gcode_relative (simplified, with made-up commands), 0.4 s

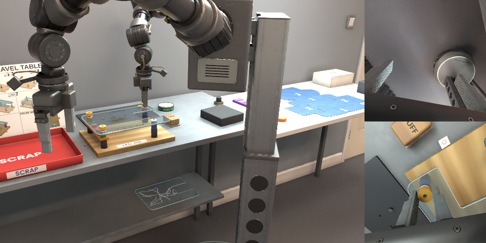R 367 -216 959, 0 0 -100, -36 93 0, 25. L 396 494 1102, 0 0 -100, 0 -100 0, 110. Base. Camera -4 1234 1453, 13 -92 -36, -99 -15 2

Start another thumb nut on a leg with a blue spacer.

T1 G91 G1 X0.0 Y0.0 Z0.0 A0.0 B0.0 C-0.3 S39.8
